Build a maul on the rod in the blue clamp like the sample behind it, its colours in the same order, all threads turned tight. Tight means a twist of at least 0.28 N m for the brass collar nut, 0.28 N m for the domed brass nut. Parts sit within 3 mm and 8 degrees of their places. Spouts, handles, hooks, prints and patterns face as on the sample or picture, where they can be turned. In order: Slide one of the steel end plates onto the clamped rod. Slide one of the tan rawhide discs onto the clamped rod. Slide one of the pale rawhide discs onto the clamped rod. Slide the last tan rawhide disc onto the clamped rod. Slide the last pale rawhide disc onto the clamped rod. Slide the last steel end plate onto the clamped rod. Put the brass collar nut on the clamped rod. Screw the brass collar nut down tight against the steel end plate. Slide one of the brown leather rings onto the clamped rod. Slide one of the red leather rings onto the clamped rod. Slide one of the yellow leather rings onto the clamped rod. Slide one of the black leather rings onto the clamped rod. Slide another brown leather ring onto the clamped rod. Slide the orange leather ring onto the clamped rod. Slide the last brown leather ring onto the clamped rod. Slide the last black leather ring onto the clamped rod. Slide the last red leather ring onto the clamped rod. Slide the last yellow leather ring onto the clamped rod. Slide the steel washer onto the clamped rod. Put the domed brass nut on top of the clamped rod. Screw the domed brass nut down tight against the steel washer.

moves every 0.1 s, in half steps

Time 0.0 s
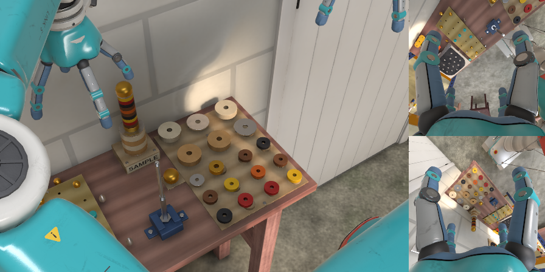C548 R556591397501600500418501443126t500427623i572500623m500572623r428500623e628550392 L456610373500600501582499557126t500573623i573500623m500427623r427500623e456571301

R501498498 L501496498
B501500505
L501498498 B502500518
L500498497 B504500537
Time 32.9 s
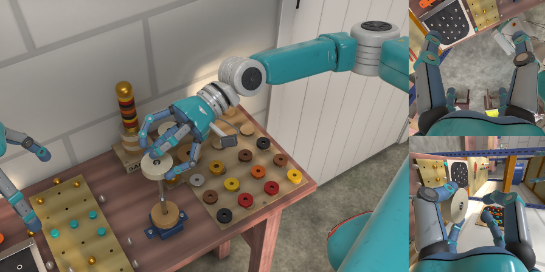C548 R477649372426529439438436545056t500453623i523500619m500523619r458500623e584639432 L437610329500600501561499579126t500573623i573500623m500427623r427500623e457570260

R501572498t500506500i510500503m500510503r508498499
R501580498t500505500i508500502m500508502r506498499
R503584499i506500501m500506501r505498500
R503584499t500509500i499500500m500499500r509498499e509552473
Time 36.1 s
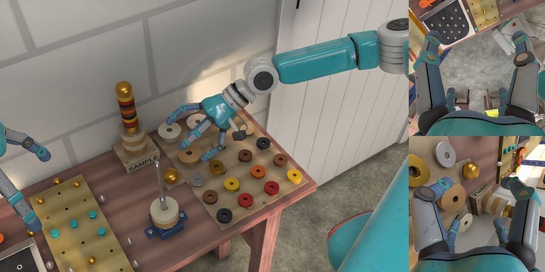C548 R489688416426561470434444550096t500445623i555500624m500555624r444500623e599639435 L437610329500600501561499579126t500573623i573500623m500427623r427500623e457570260

R502498501500500500500
hold
hold
R488506492
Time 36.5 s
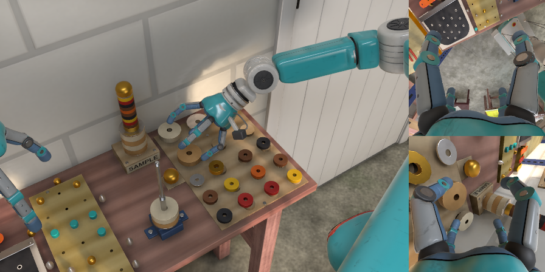C548 R489688416426561471434444550096t500445623i555500624m500555624r444500623e600639435 L437610329500600501561499579126t500573623i573500623m500427623r427500623e457570260

R478518486
R478524486
R484524492t500504500i497500499m500497499r504500500
R496518498t500512500i489500499m500489499r512500500
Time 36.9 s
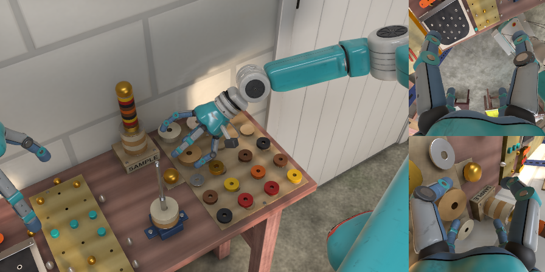C548 R485693414426561470434444550095t500446623i554500623m500554624r445500623e595642433 L437610329500600501561499579126t500573623i573500623m500427623r427500623e457570260

R504512500i489500500m500489500r512500500
R506504501t500508500i494500500m500494500r511500500
Rt500493500i495500500m500495500r499500500
Rt500496500i496500500m500496500r504500500
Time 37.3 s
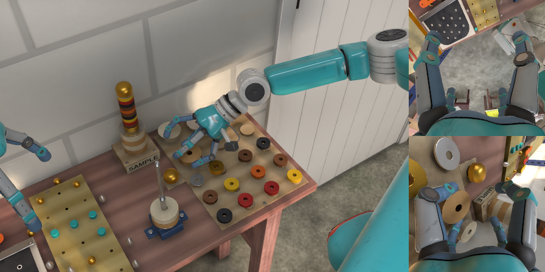C548 R485694414426561470434444550078t500453623i545500623m500545623r453500623e595643433 L437610329500600501561499579126t500573623i573500623m500427623r427500623e457570260

Rt500503500i488500499m500488499r513500499
R502494496t500512499i481500496m500481496r521500496
R505482491t500513499i482500496m500482496r520500496
R506464483t500519497i483500495m500483495r522500495
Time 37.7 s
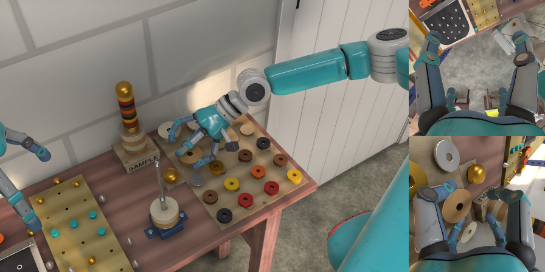C548 R485694413426561470434444550066t500451623i531500621m500531621r459500623e596643433 L437610329500600501561499579126t500573623i573500623m500427623r427500623e457570260

R506440471500498500500t500520497i490500497m500490497e502460514
R499422462500496500500t500516498i497500500m500497500r518499496
R496412455500496500500t500512499i506500503m500506503r514499498
R491410451500496500500t500509500i510500504m500510504r510499499
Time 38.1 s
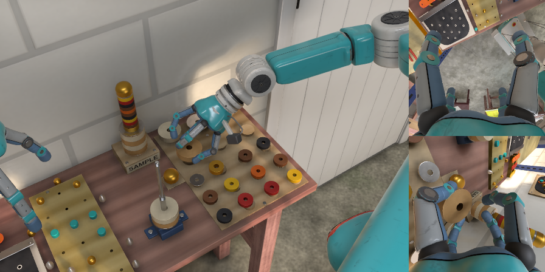C548 R486679406427561469433444549055t500452623i521500619m500521619r459500623e595634436 L437610329500600501561499579126t500573623i573500623m500427623r427500623e457570260

R488408449500496500500t500507500i510500503m500510503r508499499
R485410445500496500500t500506500i509500502m500509502r507499499
R483412442500496500500t500505500i507500501m500507501r505499499
R481416441500496500500t500507500i502500500m500502500r508498499e462458496
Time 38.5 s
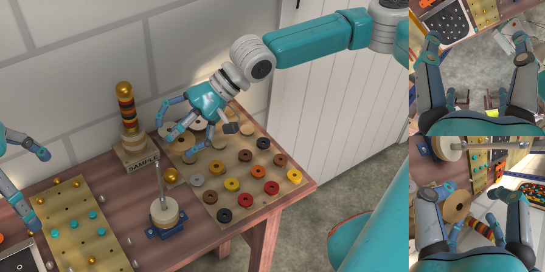C548 R483660395428561467431444547067t500452623i532500622m500532622r458500623e590626437 L437610329500600501561499579126t500573623i573500623m500427623r427500623e457570260

R479420435500496500500t500511499i495500499m500495499r514498498
R477426430500496500500t500516498i487500496m500487496r521498496
R476438427500496500500t500518497i486500495m500486495r524498494
R478452428500496500500t500515498i493500498m500493498r520498496
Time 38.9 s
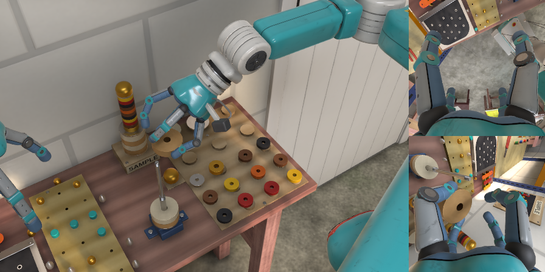C548 R478647382429561465430444545059t500453623i525500620m500525620r459500623e579618434 L437610329500600501561499579126t500573623i573500623m500427623r427500623e457570260

R483472437t500511499i503500501m500503501r515498497
R488488453t500508499i509500503m500509503r511498498
R495496475t500507500i510500503m500510503r509498499
Rt500506500i509500502m500509502r506498499
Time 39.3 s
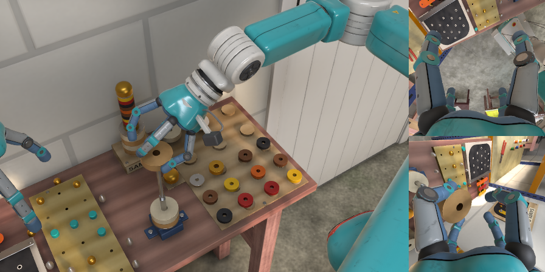C548 R475642370430562464429445544062t500452623i527500621m500528621r458500623e572617431 L437610329500600501561499579126t500573623i573500623m500427623r427500623e457570260

Rt500505500i507500501m500507501r505498499
Rt500507500i502500500m500502500r508498499
R503498499t500512499i494500499m500494499r515497498
R502504501t500517498i486500496m500486496r523497495
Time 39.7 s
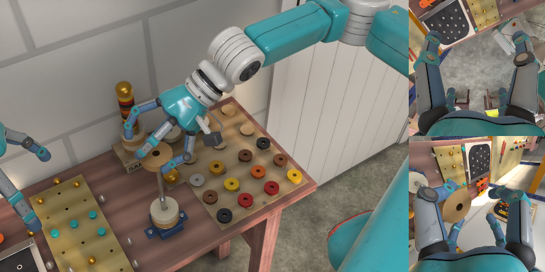C548 R475642370430561464429444544066t500452623i532500622m500532622r458500623e572617431 L437610329500600501561499579126t500573623i573500623m500427623r427500623e457570260

R499510502t500518498i486500496m500486496r524497495
R500514500t500515498i494500498m500494498r520497495
R501518498t500511499i504500501m500504501r514497497
R503526499t500509499i509500503m500509503r510497498
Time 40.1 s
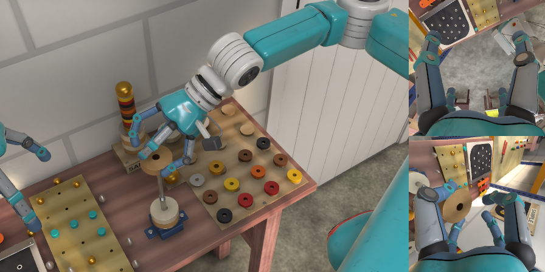C548 R474646370430561464429444544055t500452623i521500619m500521619r459500623e572619430 L437610329500600501561499579126t500573623i573500623m500427623r427500623e457570260

R502536501t500507500i510500503m500510503r507497499
R500558500t500506500i509500502m500509502r506498499e504528500
R501578498t500505500i507500502m500507502r505498500
R503588499t500507500i502500501m500502501r509498499
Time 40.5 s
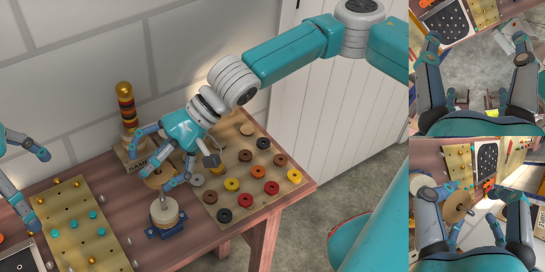C548 R474658371430561464429444544067t500452623i532500622m500532622r457500623e572626430 L437610329500600501561499579126t500573623i573500623m500427623r427500623e457570260

R503590499t500511499i494500498m500494498r516498497
R503584499t500516498i486500496m500486496r523498495
R501572498t500516498i487500496m500487496r523498495
R501554498t500514499i495500499m500495499r519497497
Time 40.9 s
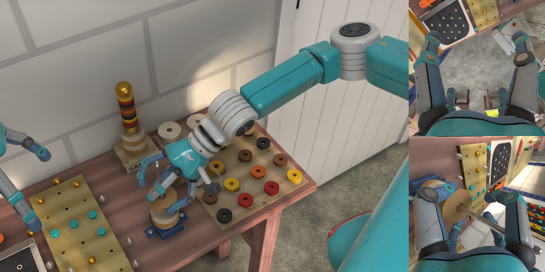C548 R474676370430561464429445544056t500453623i522500619m500522619r459500623e574637428 L437610329500600501561499579126t500573623i573500623m500427623r427500623e457570260

R503536499t500509499i502500501m500502501r512498498
Rt500503500r504499500
Rt500499500r499500500
Rt500498500i503500500m500503500r498500500
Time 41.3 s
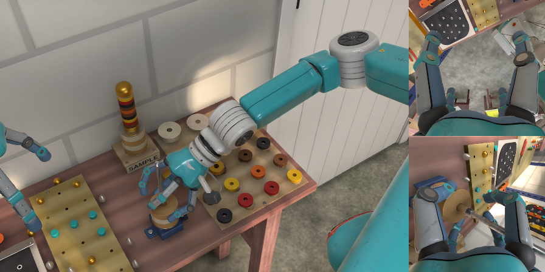C548 R474681370429561464429444544059t500451623i524500620m500524620r457500624e574640427 L437610329500600501561499579126t500573623i573500623m500427623r427500623e457570260

Rt500497500i504500500m500504500r498500500
Rt500496500i505500500m500505500r497500500
Rt500488500i523500503m500523503r489500500
Rt500488500i526500503m500526503r487500500
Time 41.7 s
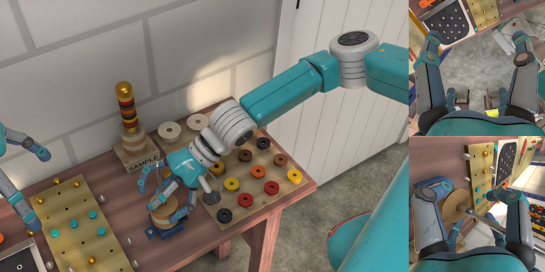C548 R474681370430561464429444544073t500445623i532500621m500532621r452500624e574640427 L437610329500600501561499579126t500573623i573500623m500427623r427500623e457570260

Rt500494500i522500502m500522502r492500500
Rt500502500i512500500m500512500r497500499
Rt500506500i506500500m500506500
R513496505501506503500
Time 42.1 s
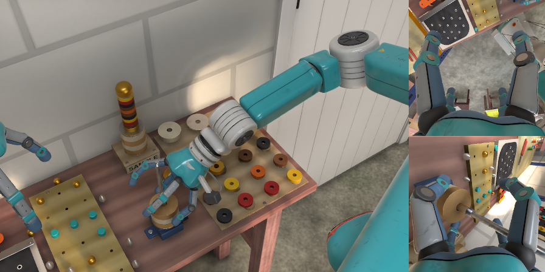C548 R475681370430561464429444544098t500442623i553500623m500553624r445500623e574640427 L437610329500600501561499579126t500573623i573500623m500427623r427500623e457570260

R529494513502514505500t500503500
R545492523501524507500
R553492532502532510500
R554492543503536513500
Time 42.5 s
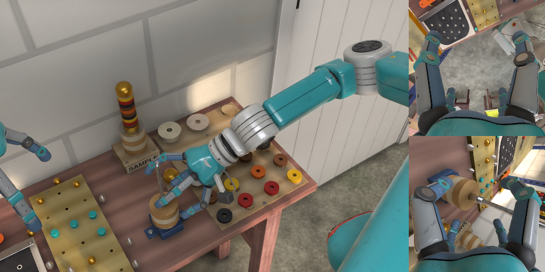C548 R483680376422558477440441554096t500445623i555500624m500555624r444500623e585648428 L437610329500600501561499579126t500573623i573500623m500427623r427500623e457570260

R551494553503536513500
R540496558501536512500
R526500563501536512500
R510504568503536513500e537536481
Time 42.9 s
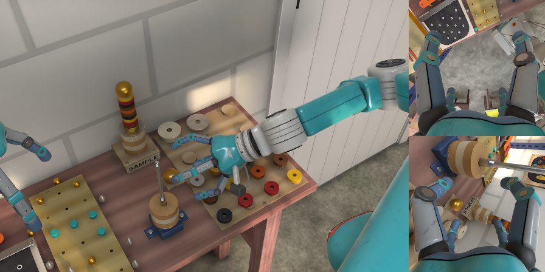C548 R491680389414551500462436567096t500445623i555500624m500555624r444500623e599658426 L437610329500600501561499579126t500573623i573500623m500427623r427500623e457570260

R499506569503536513500e521536477
R486508567503536513500e503538472
R478512565503538513500e492540467
R473510565503538513500
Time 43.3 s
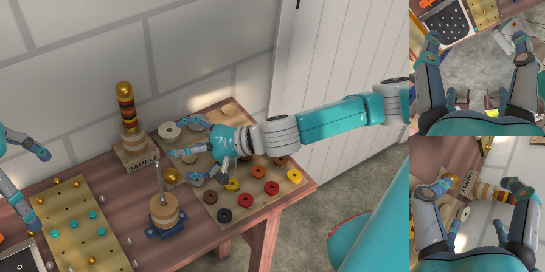C548 R488682404413542524487433573096t500445623i555500624m500555624r444500623e601666421 L437610329500600501561499579126t500573623i573500623m500427623r427500623e457570260

R472510564503538513500
R473510562503536513500
R473510562502536510500
R479510563502536510500e464518470
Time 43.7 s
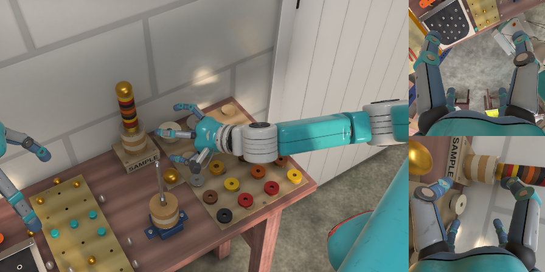C548 R482685419420535548513432572096t500445623i555500624m500555624r444500623e594673412 L437610329500600501561499579126t500573623i573500623m500427623r427500623e457570260

R482506561503534513500
R492504552502528510500
R497500537501520507500
R501498521501510503500
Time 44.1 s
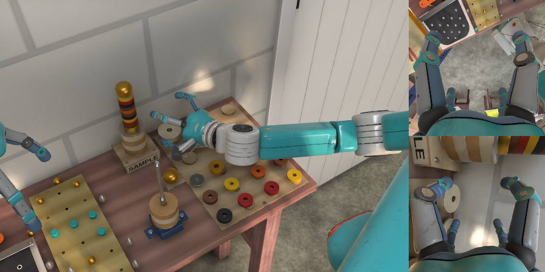C548 R479686431429530564532433567096t500445623i555500624m500555624r444500623e589675408 L437610329500600501561499579126t500573623i573500623m500427623r427500623e457570260

hold
hold
hold
R492506507
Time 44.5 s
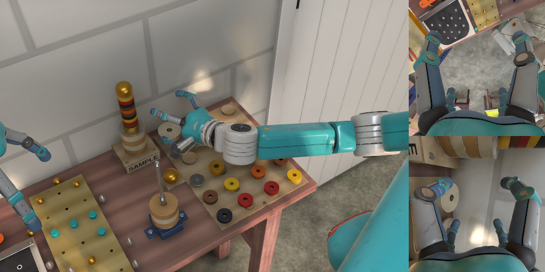C548 R479686432430529565533433566096t500445623i555500624m500555624r444500623e588675408 L437610329500600501561499579126t500573623i573500623m500427623r427500623e457570260

R483518516
R482524518
R487524512t500504500i497500499m500497499r505500500
R495518504t500512500i489500499m500489499r513500500
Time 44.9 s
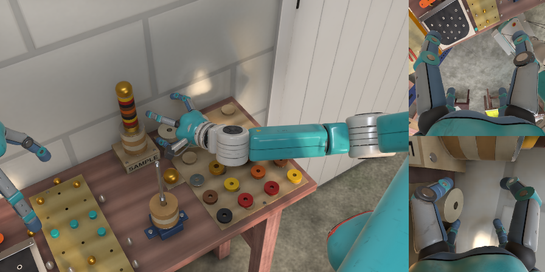C548 R476691435430529565533433566095t500445623i554500623m500554624r445500623e586675406 L437610329500600501561499579126t500573623i573500623m500427623r427500623e457570260

R501512498501502503500i489500500m500489500
Rt500508500i494500500m500494500r505500500
R504500497500500500500t500493500i495500500m500495500r499500500
Rt500496500i496500500m500496500r506500500
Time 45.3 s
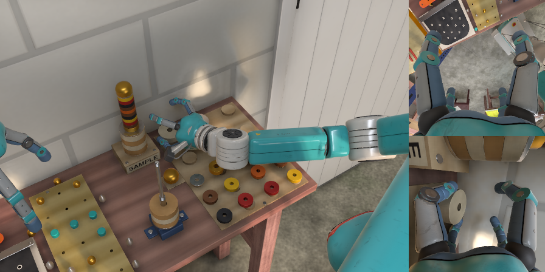C548 R476693435430529565534433566079t500451624i544500623m500544623r453500623e585676405 L437610329500600501561499579126t500573623i573500623m500427623r427500623e457570260

Rt500504500i488500499m500488499r514500499
Rt500513498i481500496m500481496r522500496
R500496500t500514498i482500496m500482496
R503488495t500520497i483500495m500483495r522500495e503494508
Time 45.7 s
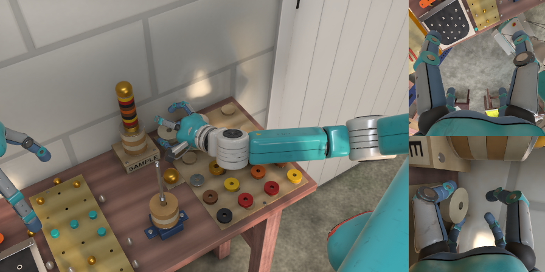C548 R476693435430529565534433566061t500451623i526500620m500526620r460500622e586676405 L437610329500600501561499579126t500573623i573500623m500427623r427500623e457570260

R508474484500498500500t500519498i490500498m500490498
R514456473500492500500t500515498i498500500m500498500r518499497
R519440463500480500500t500512499i506500502m500506502r513499498
R520430456500470500500t500509499i510500503m500510503r510499499
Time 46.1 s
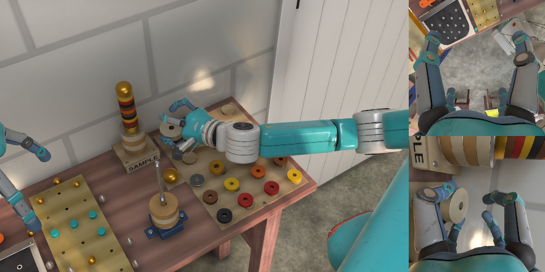C548 R478685430426529560529433568056t500452623i521500619m500521619r459500623e590674409 L437610329500600501561499579126t500573623i573500623m500427623r427500623e457570260

R517426450500466500500t500507500i511500503m500511503r508499499e534468547
R511424447500466500500t500506500i509500502m500509502r506499499e525460549
R508422446502466501500t500506500i506500501m500506501r506499499e517456547
R504424444500464500500t500510500i499500500m500499500r511498499e509454543
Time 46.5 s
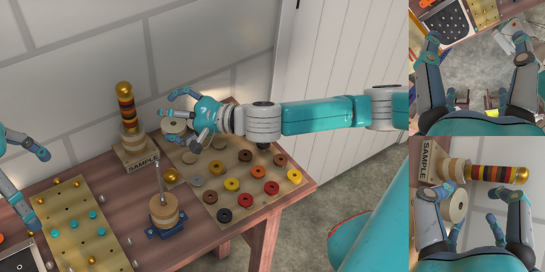C548 R481668417412529537509433573068t500451623i532500622m500532622r458500623e595667419 L437610329500600501561499579126t500573623i573500623m500427623r427500623e457570260

R501426442500464500500t500515499i491500498m500491498r518498497e501450541
R499428441500466500500t500518498i486500496m500486496r523498495e494448538
R495432439500466500500t500517498r523498495e490446533
R493436436500464500500t500513498i498500499m500498499r518498496e485446528
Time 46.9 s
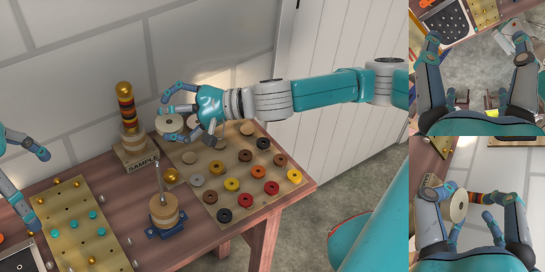C548 R480653403405529513489433573055t500452623i520500619m500520619r459500623e594656427 L437610329500600501561499579126t500573623i573500623m500427623r427500623e457570260

R493440431500464500500t500510499i506500502m500506502r513498498e481446524
R493446427500466500500t500508499i510500503m500510503r510498498e477450519
R491450421499466502500t500507500i510500503m500510503r507498499e470452514
R492462419500466500500t500506500i508500502m500508502r505498500e469460509
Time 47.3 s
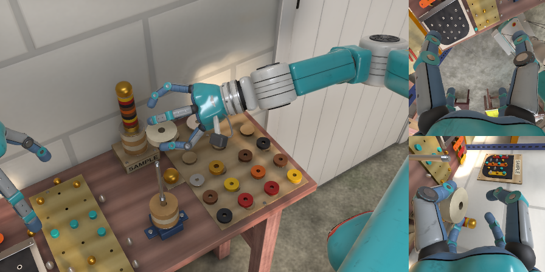C548 R478643386405528488471433568065t500451623i530500622m500530622r459500623e589645431 L437610329500600501561499579126t500573623i573500623m500427623r427500623e457570260

R493474422500466500500t500507500i504500501m500504501r507498499e470468502
R497484431500474500500t500511499i496500499m500496499r513497498e472482497
R499494445500484500500t500516499i489500497m500489497r520497496e476494494
R501498462500492500500t500518498i487500496m500487496r523497495
